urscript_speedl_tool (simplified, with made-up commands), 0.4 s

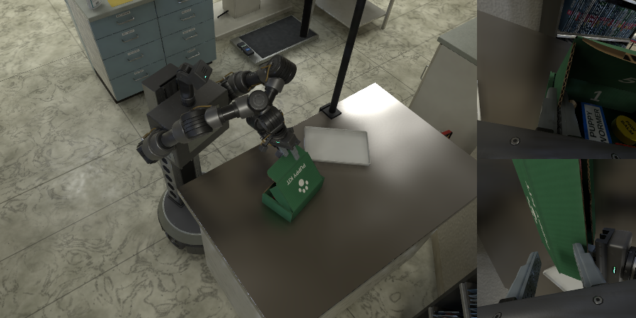R 200 1209 932, 43 90 -9, -70 40 60, 45. L 273 1324 976, 73 29 -62, -65 -1 -76, 2. Base. Camera 1423, -1 80 60, 100 1 0

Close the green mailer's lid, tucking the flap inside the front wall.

right: speedl(in_tool([0.021, 0.015, 0.097, -0.09, 0.00, 0.01]), a=5)
right: rq_move(150)
left: speedl(in_tool([0.000, 0.000, 0.000, 0.00, 0.00, 0.00]), a=5)
left: rq_move(255)
set_base([0.000, 0.000, 0.000])
